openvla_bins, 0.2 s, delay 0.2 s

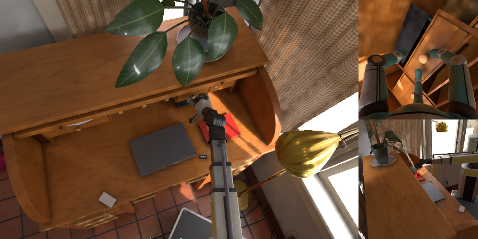R 89 -105 1312, -31 -45 84, -14 -85 -51, 55, tips 0 -36 147, 31 18 147, -30 18 147. Camera 1254, 6 -43 -90

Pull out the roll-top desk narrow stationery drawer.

127 126 129 128 128 128 71 128 130 128 126 126 128 130 127 128
